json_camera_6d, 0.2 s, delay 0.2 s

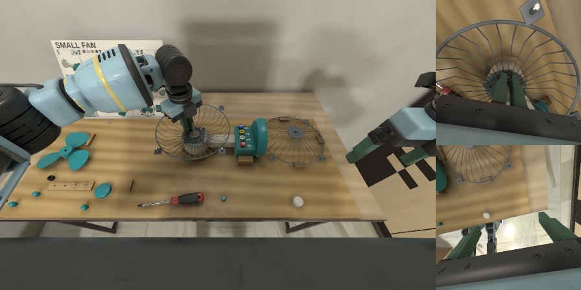R 351 27 335, 0 57 82, 100 2 -1, 110. L -102 -63 531, 0 58 81, 70 -58 41, 8. Base. Head 0 55. Camera 515, 0 -58 -82
{"right": {"position": [0.351, 0.027, 0.335], "rotation": [0.026, -0.820, 0.571, 1.000, 0.023, -0.013], "gripper": 0.110}, "left": {"position": [-0.102, -0.063, 0.531], "rotation": [-0.711, -0.571, 0.410, 0.703, -0.581, 0.411], "gripper": 0.008}, "base": [0.000, 0.000, 0.000], "head": [0.001, 0.954]}

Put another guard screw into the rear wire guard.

{"right": {"position": [0.351, 0.027, 0.335], "rotation": [0.026, -0.820, 0.571, 1.000, 0.023, -0.013], "gripper": 0.110}, "left": {"position": [-0.102, -0.061, 0.534], "rotation": [-0.711, -0.571, 0.410, 0.703, -0.581, 0.411], "gripper": 0.000}, "base": [0.000, 0.000, 0.000], "head": [0.001, 0.954]}
